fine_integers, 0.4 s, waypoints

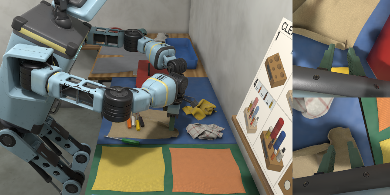R 580 -159 49, -6 -1 -100, -16 -99 2, 28. L 591 6 49, -8 -1 -100, -6 100 0, 28. Base. Camera 473 -1208 769, 0 87 -48, 100 0 0
57981,-15944,4867,31196,-2444,-916,2773,59087,623,4856,915,-30632,67,2807,0,0,0

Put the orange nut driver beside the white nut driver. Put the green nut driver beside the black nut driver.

56612,-18716,7788,29952,-9162,55,2773,56846,23,7854,4402,-30921,42,2807,11,6,0
